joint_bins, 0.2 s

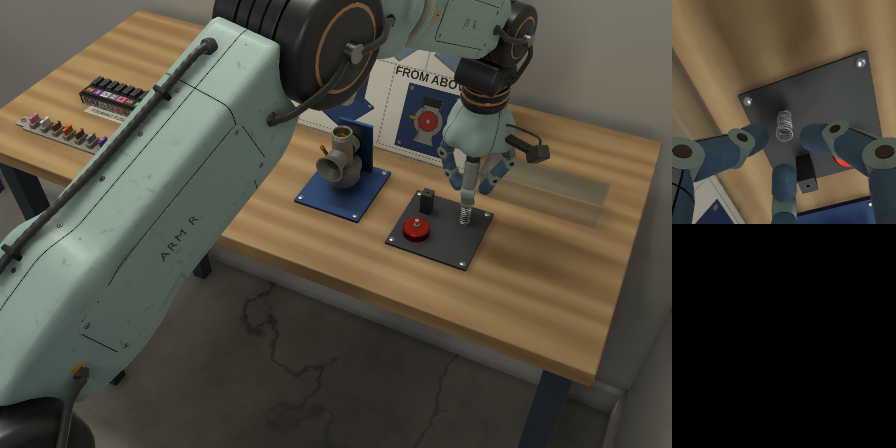R joints -1 51 62 0 59 -144, 633 10 893, 0 0 -100, -82 58 0, 26, tips 0 -20 147, 18 11 146, -18 11 147. Torso joints 278. Base. Camera -19 -341 1556, 51 48 -71, 66 -75 -3

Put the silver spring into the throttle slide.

128 128 128 128 128 128 46 128 128 128 128 128 128 128 128 128 128 128 128 128
